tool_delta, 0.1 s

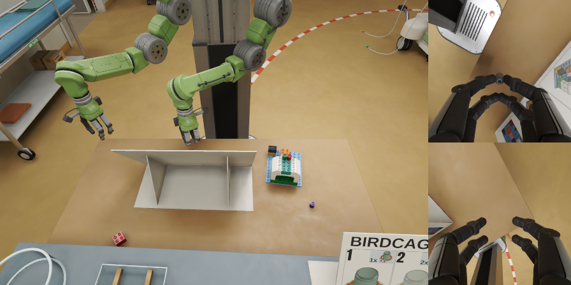R -489 666 712, 0 100 0, -82 0 58, 44, tips 19 -30 146, 18 30 146, -18 30 147, -18 -30 146. L -147 744 716, -1 100 0, 42 0 -91, 10, tips 18 12 146, 18 -13 146, -18 -6 145, -18 4 145. Base. Camera 802, -5 73 68, 100 7 0

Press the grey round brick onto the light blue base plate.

R500500500500500500499t500499500i500500500m500500500r500500500 L548538489500501458490t500486493i500520491m500518491r500482490 B500500500
